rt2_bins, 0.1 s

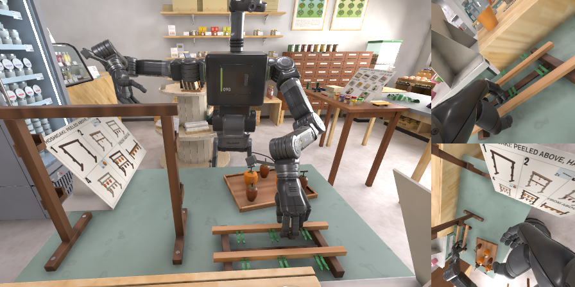R 377 -343 337, 26 92 -29, 14 -33 -93, 45, tips 15 17 125, 21 77 125, 4 77 125, -12 78 122, -27 80 110. L 643 135 39, 0 0 -100, -99 -12 0, 34, tips 15 -23 124, 24 -72 125, 6 -72 125, -10 -40 66, -22 -39 60. Base. Camera 1063 -20 491, -90 -7 -43, -8 100 -1

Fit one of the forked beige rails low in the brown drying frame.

0 130 146 122 136 132 131 134 128 128 128 128 128 128 128 128 128 128 128 128 128 128 128 128 128 128 128 128 128 165 128 128 128 128 128 128 128 128 128 128 128 128 128 128 128 128 128 128
